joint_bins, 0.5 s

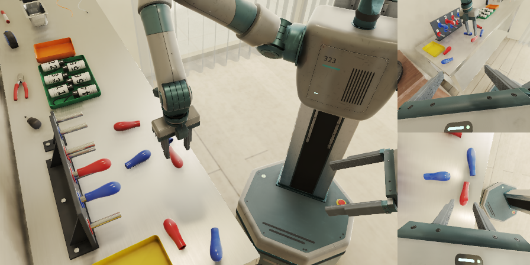R joints -35 134 17 120 -67 62 169, 463 -409 937, -14 -11 -98, -80 60 5, 58. L joints 57 33 -30 125 -87 85 -7, 512 43 1068, 9 -79 -61, -100 -10 -1, 128. Torso joints 645. Camera 1086 -49 1748, -64 -29 -72, -42 91 0

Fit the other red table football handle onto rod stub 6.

127 129 128 127 129 128 128 116 128 128 128 128 128 128 128 255 128
